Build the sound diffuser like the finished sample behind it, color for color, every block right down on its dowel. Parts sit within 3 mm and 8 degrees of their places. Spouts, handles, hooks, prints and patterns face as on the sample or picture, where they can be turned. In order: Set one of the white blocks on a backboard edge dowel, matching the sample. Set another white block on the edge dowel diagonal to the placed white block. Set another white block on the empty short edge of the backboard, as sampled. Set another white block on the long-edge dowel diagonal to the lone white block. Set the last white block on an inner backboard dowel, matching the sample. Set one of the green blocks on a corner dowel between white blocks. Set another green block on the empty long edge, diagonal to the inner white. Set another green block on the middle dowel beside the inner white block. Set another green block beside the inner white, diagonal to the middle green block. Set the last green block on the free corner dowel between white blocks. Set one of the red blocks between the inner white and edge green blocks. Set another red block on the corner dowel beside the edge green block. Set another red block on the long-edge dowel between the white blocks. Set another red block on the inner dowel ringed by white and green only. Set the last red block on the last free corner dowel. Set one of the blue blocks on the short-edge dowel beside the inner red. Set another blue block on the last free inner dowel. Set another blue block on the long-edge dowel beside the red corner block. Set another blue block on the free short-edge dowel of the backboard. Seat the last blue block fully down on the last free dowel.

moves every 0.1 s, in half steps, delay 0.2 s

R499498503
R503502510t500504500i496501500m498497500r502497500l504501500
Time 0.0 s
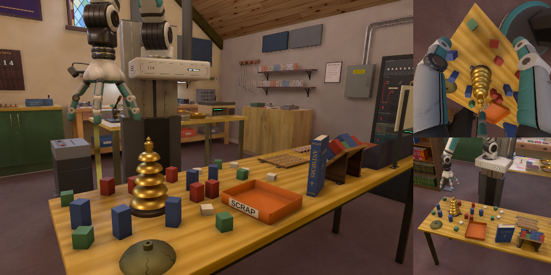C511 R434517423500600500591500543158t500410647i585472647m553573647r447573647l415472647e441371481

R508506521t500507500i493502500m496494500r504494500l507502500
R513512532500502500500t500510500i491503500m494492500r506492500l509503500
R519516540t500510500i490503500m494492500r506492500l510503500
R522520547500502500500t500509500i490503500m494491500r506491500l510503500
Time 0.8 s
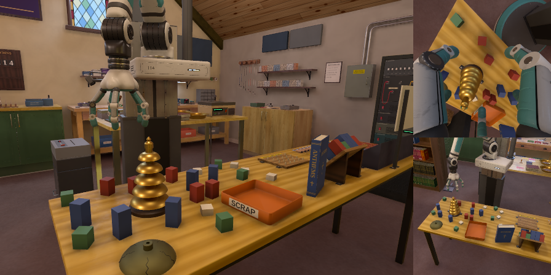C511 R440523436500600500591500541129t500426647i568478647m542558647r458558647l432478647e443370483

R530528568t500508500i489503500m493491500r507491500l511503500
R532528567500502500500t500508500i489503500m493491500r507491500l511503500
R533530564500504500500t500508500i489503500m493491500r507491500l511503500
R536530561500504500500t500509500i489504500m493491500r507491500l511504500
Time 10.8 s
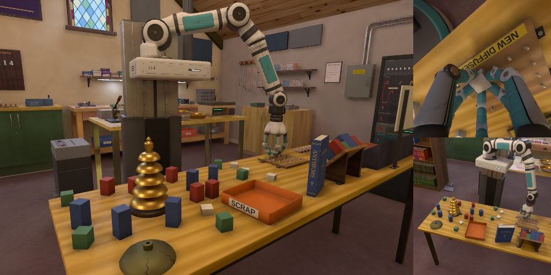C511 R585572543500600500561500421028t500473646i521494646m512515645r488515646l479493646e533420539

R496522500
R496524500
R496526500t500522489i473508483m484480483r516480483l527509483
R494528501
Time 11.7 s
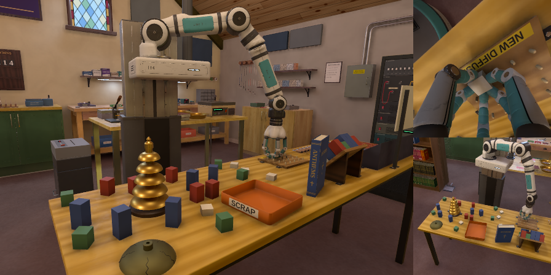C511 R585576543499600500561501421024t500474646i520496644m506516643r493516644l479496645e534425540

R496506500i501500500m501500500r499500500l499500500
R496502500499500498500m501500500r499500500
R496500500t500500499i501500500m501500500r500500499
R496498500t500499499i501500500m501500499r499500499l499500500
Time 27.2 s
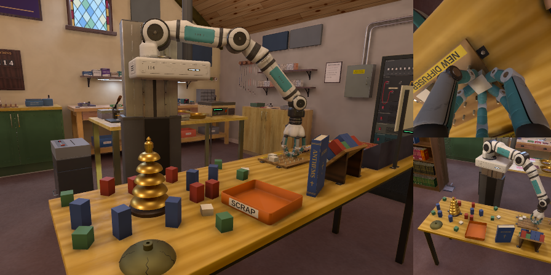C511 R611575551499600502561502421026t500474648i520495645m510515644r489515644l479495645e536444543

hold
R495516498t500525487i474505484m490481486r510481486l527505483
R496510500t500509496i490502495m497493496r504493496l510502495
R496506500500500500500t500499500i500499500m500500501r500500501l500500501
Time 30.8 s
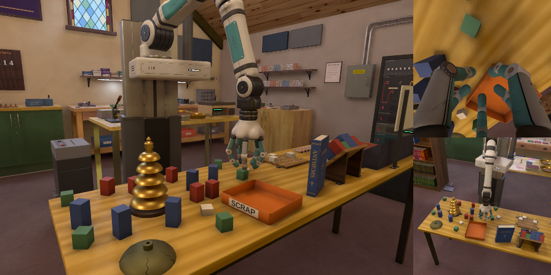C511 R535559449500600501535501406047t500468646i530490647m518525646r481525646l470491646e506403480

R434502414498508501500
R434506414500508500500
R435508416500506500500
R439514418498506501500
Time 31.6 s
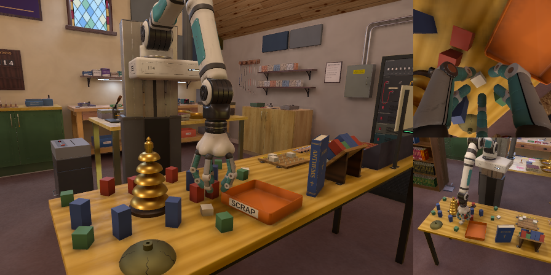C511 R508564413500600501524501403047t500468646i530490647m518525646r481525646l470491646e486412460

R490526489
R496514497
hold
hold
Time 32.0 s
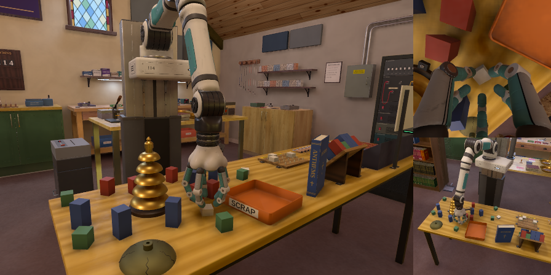C511 R504571408500600500522500402047t500468646i530490647m518525646r481525646l470491646e482420456

hold
hold
R498510501500504500500
R498522501500508500500
R498524501
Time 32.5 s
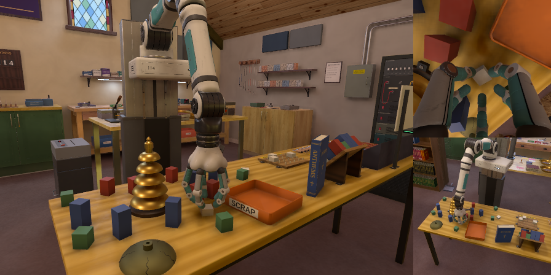C511 R504571408500600500522500402047t500468646i530490647m518525646r481525646l470491646e483421456

R499520503t500501500i498500500m499499500r501499500l501500500
R498512501t500504500i495501500m497496500r503497500l504501500
R498506501
Rt500504500i495502500m497496500r503497500l504501500
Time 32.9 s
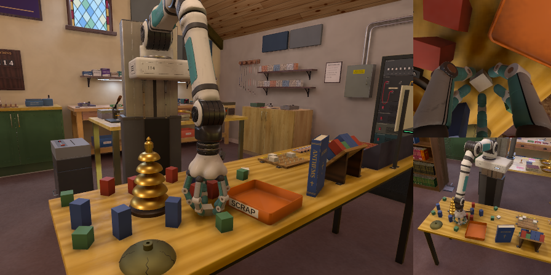C511 R505577408500600500519500402046t500468646i529490647m518525646r482525646l471491646e483425455

Rt500504500i495502500m497496500r503496500l504501500
Rt500504500i495502500m497496500l504501500
Rt500504500i495502500m497496500r502496500l504501500
Rt500499500i497501500m500499500r503496500l504501500
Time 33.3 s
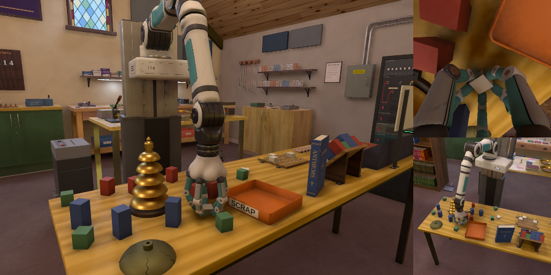C511 R505577408500600500519500402036t500474646i524492647m515520647r485521646l475492646e483426455

Rt500504498i493502496m496494496r504494497l506502497
R498496501t500515493i479507488m487482488r512483489l520506489
R499478503500502500500t500525486i468510477m481473478r518474478l531510478
R502454508500506500500t500527484i465511474m481471476r518472476l534511475
R512438521500510500500t500527483i466509475m489474481r511475481
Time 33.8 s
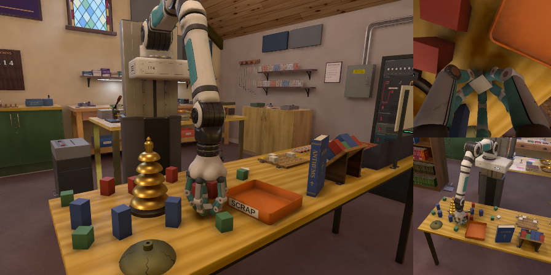C511 R505577408500600500519500402030t500475646i521493646m512518645r488518646l478493646e483426455

R523432538500514500500i467505477m492474483r509476484l534505477
R536438561500518500500i467502477m493475483r508476484l534502477
R547450580500520500500i466502476
R554466589500520500500i466502476m494475484r507477484l534503476
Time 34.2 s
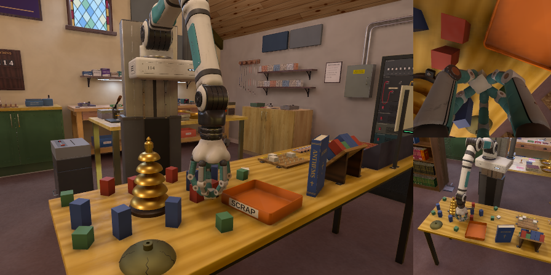C511 R507565412500600500512500401024t500474646i520499645m505516643r493516643l478497645e484414459

R556478593502518499500
R556488593502518499500i466502476m495475485r506477486
R557494595502520499500
R557496595500520500500t500529482i465501475m496476485r505478486l535503475
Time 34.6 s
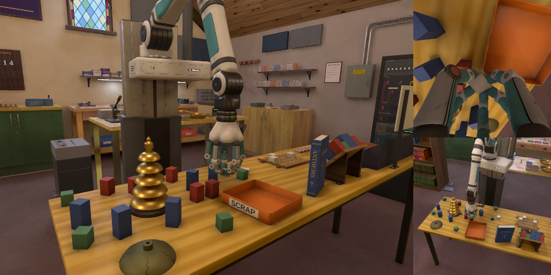C511 R519557431500600499497499400024t500473647i520498645m506515643r493515643l479496645e493403469

R557498595500520500500
R556498593502520499500m497476486r504478487
R556498593502518499500
R557498595500518500500m498476487r503478488l536502475
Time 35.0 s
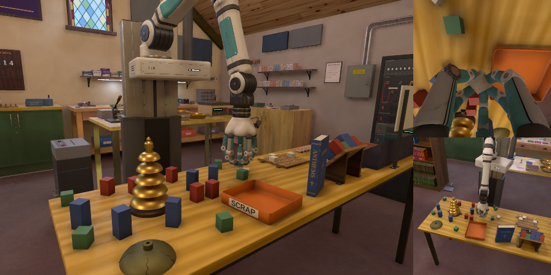C511 R533556452500600499482499402024t500473647i520497645m506515643r493515643l479496645e504400480

R557498595500520500500
R557500595501520497500t500530481i464500474m499476487r502479488l536502474
R556500593501520497500
R554500594502520499500i464500475m500477488r501479489l535502475
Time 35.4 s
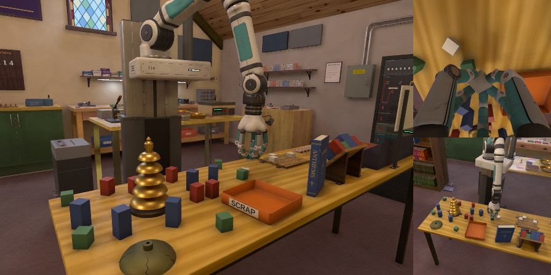C511 R546556472499600499467499405024t500473647i520497645m507515644r493515643l479496645e513399493

R555500596502518499500
R557502595500518500500
R557502595500520500500i464500474m501477488r500480489l536501474
R556502593502520499500
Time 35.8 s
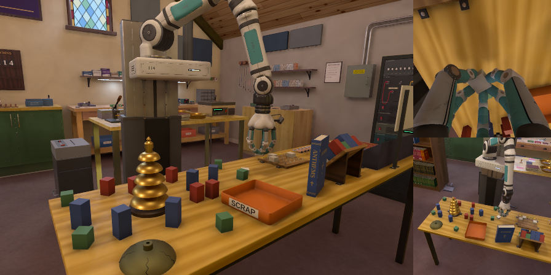C511 R559557493500600500454500411024t500473647i520496645m508515644r492515644l479495645e521400507

R556502593502520499500t500531480m501478489r499480490
R558504594501520497500
R557506595499520498500i463500474r499481491l536501475
R556506593500518500500
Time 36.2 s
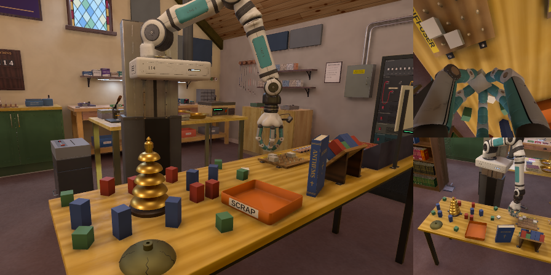C511 R572558514499600500441499419025t500473647i520495645m509514644r492514644l479495645e527404521

R556506593502518499500m501479490l536500475
R555510591502518499500
R550514587502518499500r499482491
R542518573501516497500
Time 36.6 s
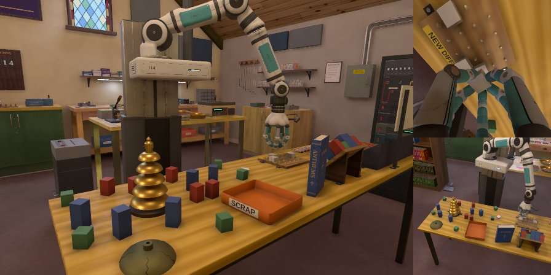C511 R585560535500600500430499429025t500473647i520495646m510514645r490514644l479495645e531411535

R534520557499514498500t500532479l536499474
R522520536500510500500
R511520519502506499500
R504512509
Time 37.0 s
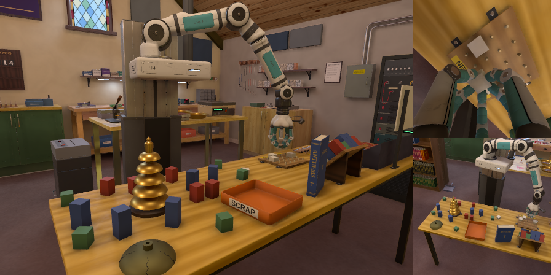C511 R595564551500600499421499438026t500473647i520495646m511514645r489514644l479494645e533420544

R499502503m499480490r500482492l536498475
hold
hold
R496498495499500498500m499479489l536501475
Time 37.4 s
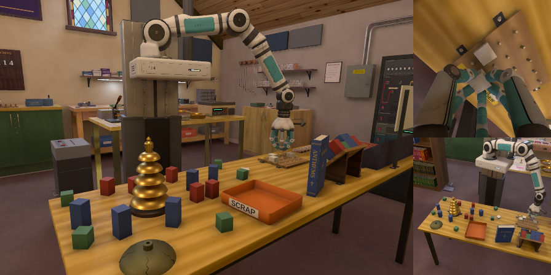C511 R597567554500600500420500441026t500473647i520495646m511514645r489514644l479493645e534424545

R493500495501500497500
R494508496501500497500
R496516497
R498516501
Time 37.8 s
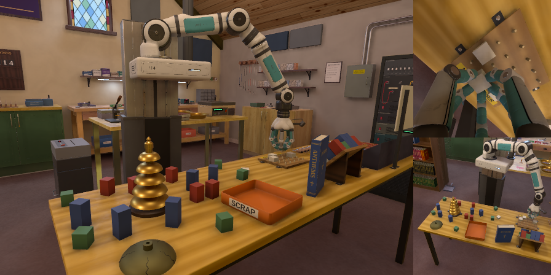C511 R596567553501600500420501441027t500473646i520495646m511514645r488514645l479492645e534424545

R498512501
R500512500
R499516498
R496520500
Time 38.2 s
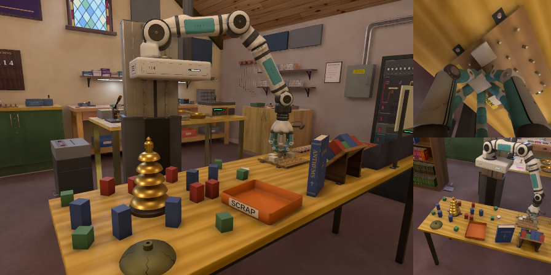C511 R596571553501600500420501440027t500473646i520495646m511514645r488514645l479492645e534427545

R496520500
R496524500
R496526500
R496526500t500528484i467509475m482475476r519476477l532512477
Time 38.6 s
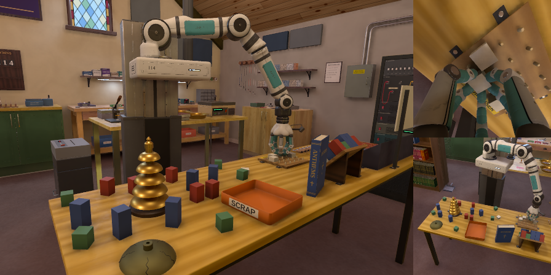C511 R596575553502600500420502440026t500473646i520495646m511514645r488514645l479492645e535430545

hold
hold
Ri468506477m487474478r514475479l533507477
R493520499t500521489i475505484m490480485r511480485l527504484
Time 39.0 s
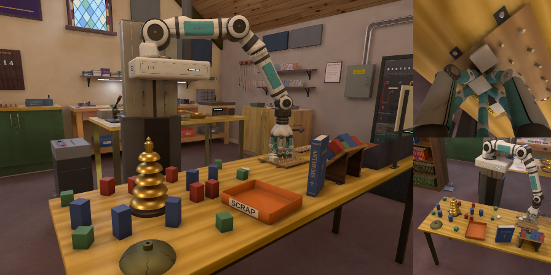C511 R597576553503600501420502440024t500475645i519498644m506516643r493516643l478496645e535431545

R493516499t500507497i491502496m496492496r504493496l510502496
R496510500t500499500i500500501m500500501r500500501l500500501
R496506500i500499500m500501500r499500500l499500500
R496502500t500499500i501499500r499500500
R496500500m501500499r500500499l500499499
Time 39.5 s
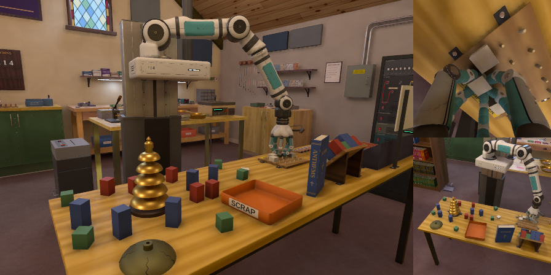C511 R597576553502600500420502440026t500473646i520499644m506517644r493517644l477497645e535431545

R496498502t500498500i502499500m501500499r499501499l499499499
R498496501i503499501
R498492501m501500499
R498476501501500502500t500498500i502499501
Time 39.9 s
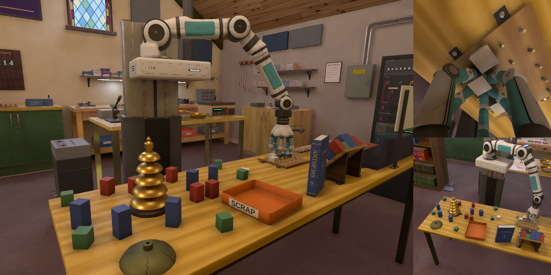C511 R597576553502600500420501440030t500472646i521498644m507519643r492518644l475496645e535431545

R495460498499500503500i501499500
R487454486499506503500t500501500i499500500
R474458473500512500500t500499500i505496501m506505502r494505502l497497501
R459468455500516500500t500499500i506495501m508506503r492506502l496496501
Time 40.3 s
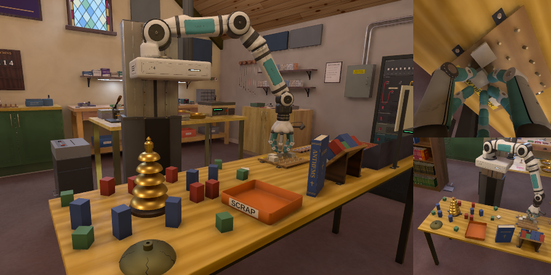C511 R596570553500600500419500441031t500470645i523497645m508518643r491519643l475496645e534427545

R445476440500520500500t500498501i506494502m509506504r492506503l496495502
R435484429500524500500i504496501m506504502
R428488424500526500500m504502501r497502501
R427490422499526503500l499499500
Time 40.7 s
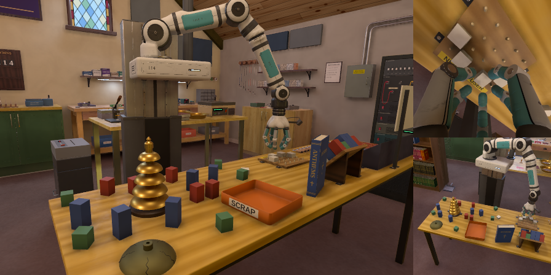C511 R587564542501600500412501453043t500469646i528492646m516524646r484524646l471492646e532416540

R427494422499526503500
R427498422500524500500
R427502422500524500500
R427506422498526501500
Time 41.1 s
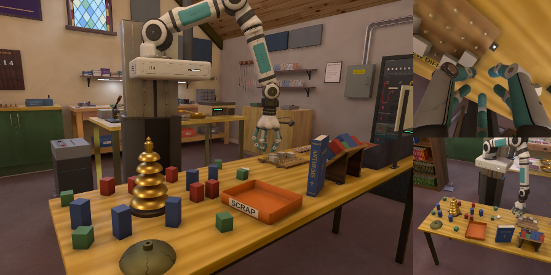C511 R571562525500600500404500471047t500469646i530491646m518525646r482526646l470491646e529407529

R428510424498526501500
R430512427500524500500
R433516430500524500500
R443520441498520501500
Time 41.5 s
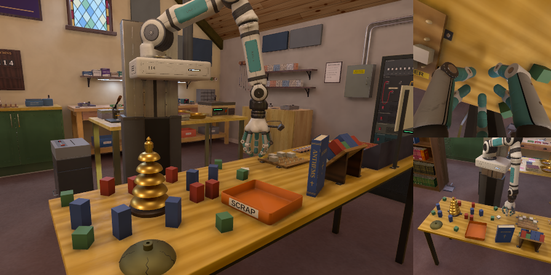C511 R555564508500600500400500490047t500469646i530491646m518525646r482526646l470491646e526404516

R456522455498516501500
R472522474500512500500
R484520485500508500500
R493512495
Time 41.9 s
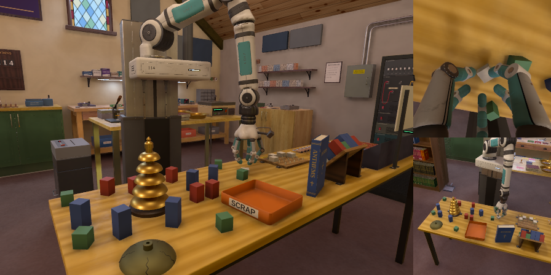C511 R544569496500600500400500505047t500469646i530491646m518525646r482526646l470491646e523406505

hold
hold
hold
R496510500
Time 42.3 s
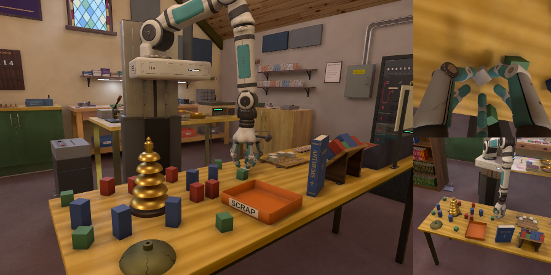C511 R543571494500600500400500507047t500469646i530491646m518525646r482526646l470491646e523409502

R496522500
R498524501
R500518500t500502500i499500500m499499500r500499500l501500500
R498512501t500505500i496501500m497497500r502497500l504501500
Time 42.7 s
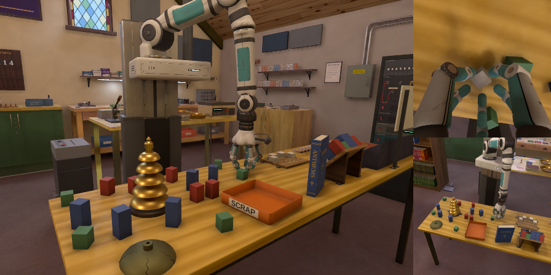C511 R543575494500600500400500507047t500469646i530491646m518525646r482526646l470491646e524411502

R498506501
Rt500505500i496501500m498496500r502497500l504501500
Rt500505500i496501500m498496500r502497500l505501500
Rt500505500i496501500m498496500r502497500
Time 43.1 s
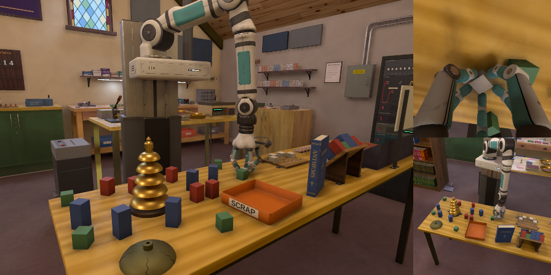C511 R543577494500600500400500507040t500473647i527491646m516523646r483523646l473491646e525414501

Rt500503500i496501500m497496500r502497500l505501500
Rt500499500i495501500m500501500r500501500l505502500
Ri498501500l500501500
R498496501t500512494i487504493m491487492r508488493l513505493
R504480503500496500500t500522488i474508483m483475483r517476484l526508483
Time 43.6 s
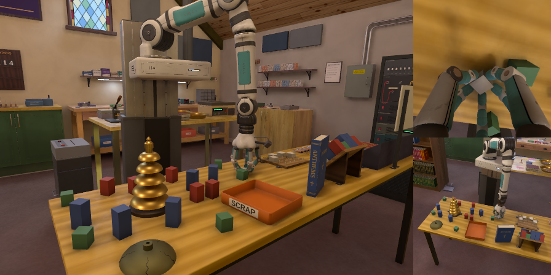C511 R543577494500600500400500507035t500475647i523492647m515521647r484522647l477492647e525414502

R513464505500492500500t500528483i465511473m478469474r521470475l535511473
R536460511500486500500i467510475m483471477r516472479
R560464520500482500500m491473482r508475484l534507476
R583470525500476500500i468504478m492473483r507475485l534503477
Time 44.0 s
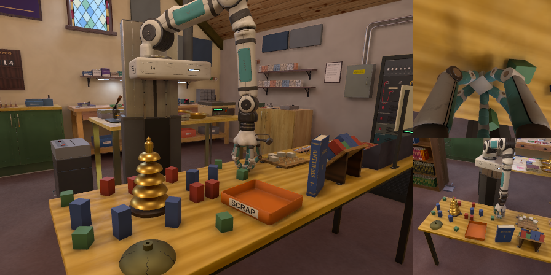C511 R544573495500600500400500504025t500476647i521495645m506518643r494518643l479495645e524411503

R593474528500474500500t500529482m493473483r506475485l534502477
R599478530500474500500
R597482531499474498500i467503477m494473483r505475485l535502476
R583486538501474497500
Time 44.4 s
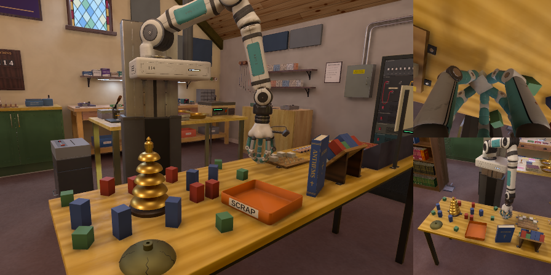C511 R562567500500600500401500487025t500476647i520498644m506517643r493517643l479497645e526409510

R568490549502476499500t500530481m496473484r504475486
R561494568500476500500
R561498582499474498500i466503477m497473485r503476487l535503475
R557502586501474497500
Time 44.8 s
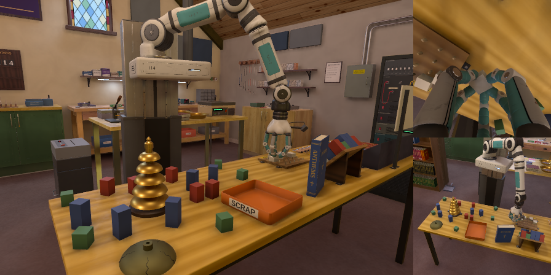C511 R581564508500600500405500468024t500475647i520497644m506517643r493517643l479496645e530413518

R555506582502474499500t500531480m498473485r502476487l536503475
R545510571500478500500
R536514556500482500500i465503476m499474486r500476488l536502475
R522518536502486499500
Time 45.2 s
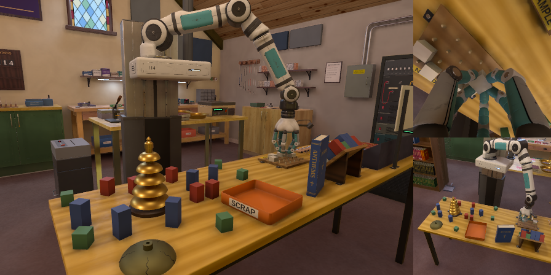C511 R594565526500600500414500450024t500475647i520497645m506516644r493516643l479496645e533420529

R511518519501492497500m500474486r499477489
R504510509501496497500
Rt500532479i465502475m502474487r498477489l536502475
R497498499
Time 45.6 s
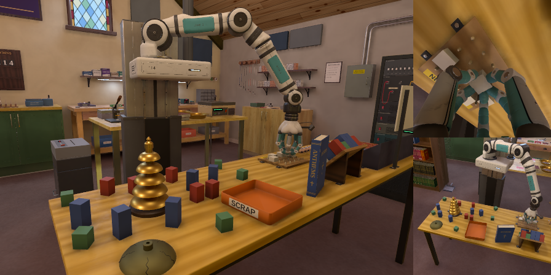C511 R600569535500600500419500441024t500475647i520496645m507516644r493516643l479496645e535427535

Rm503474487r496477490l536501475
hold
Ri465502476m504475488r495478491
R497498499
